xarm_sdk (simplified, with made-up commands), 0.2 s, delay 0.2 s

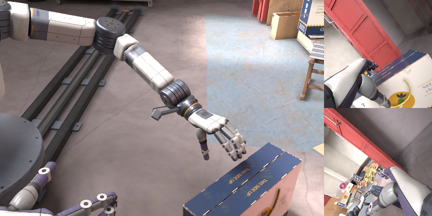R 503 -331 537, 39 92 -6, 91 -39 -9, 96, tips 15 -12 123, 21 106 124, 4 106 125, -13 107 122, -28 104 102. L 745 43 299, 42 -36 -83, -63 54 -56, 96, tips 15 12 123, 21 -103 125, 4 -103 126, -13 -107 122, -28 -104 102. Camera 676 -688 916, -10 83 -54, 99 12 0
right.set_servo_cartesian([503.1, -330.8, 536.5, -123.8, -83.6, 10.8])
right.set_gripper_position(850)
right.move_thumb(14.9, -12.0, 123.1)
right.move_index(21.1, 105.6, 124.2)
right.move_middle(3.9, 106.3, 125.3)
right.move_ring(-12.6, 106.7, 121.6)
right.move_little(-28.2, 104.3, 102.2)
left.set_servo_cartesian([745.2, 43.2, 299.2, -146.1, 0.2, -130.8])
left.set_gripper_position(850)
left.move_thumb(15.0, 12.3, 123.0)
left.move_index(20.9, -103.3, 124.9)
left.move_middle(4.2, -103.4, 125.8)
left.move_ring(-12.5, -106.9, 121.5)
left.move_little(-28.1, -104.4, 102.2)

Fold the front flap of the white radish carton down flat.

right.set_servo_cartesian([503.2, -330.5, 536.4, -124.1, -83.6, 11.0])
left.set_servo_cartesian([718.6, 66.3, 353.5, -144.5, 0.1, -131.2])
left.move_thumb(15.0, 11.9, 123.1)
left.move_index(20.9, -105.1, 124.3)
left.move_middle(4.2, -105.9, 125.3)
